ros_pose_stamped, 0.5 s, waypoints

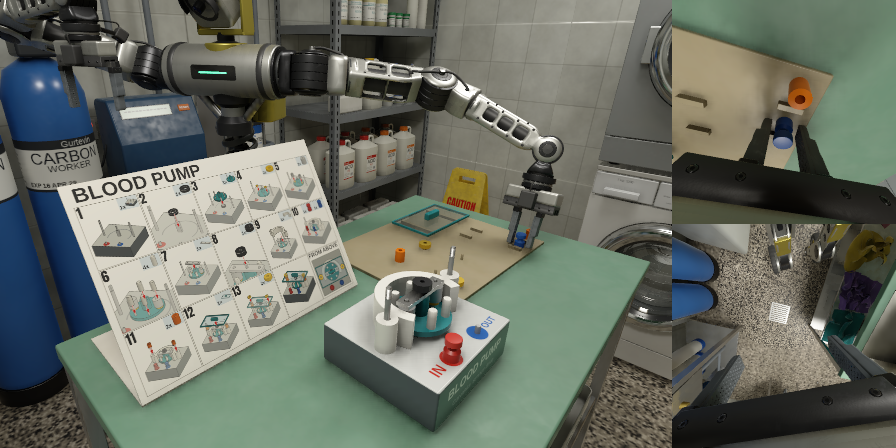R 295 -171 314, 0 0 -100, 0 100 0, 110. L 66 735 25, 25 -12 -96, 45 89 0, 32. Base. Camera 1026 580 440, -88 -26 -40, -29 96 1
right_pose: {position: {x: 0.2953, y: -0.1715, z: 0.3141}, orientation: {x: 0.000, y: 1.000, z: 0.000, w: 0.001}}
right_gripper: {position: 0.1100}
left_pose: {position: {x: 0.0662, y: 0.7351, z: 0.0246}, orientation: {x: 0.229, y: 0.963, z: -0.031, w: 0.137}}
left_gripper: {position: 0.0320}
base: {forward: 0.0000, left: 0.0000, turn_left: 0.000}

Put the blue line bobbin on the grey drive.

right_pose: {position: {x: 0.2953, y: -0.1716, z: 0.3140}, orientation: {x: 0.000, y: 1.000, z: 0.000, w: 0.001}}
left_pose: {position: {x: 0.0653, y: 0.7346, z: 0.0240}, orientation: {x: 0.229, y: 0.963, z: -0.031, w: 0.136}}
left_gripper: {position: 0.0000}
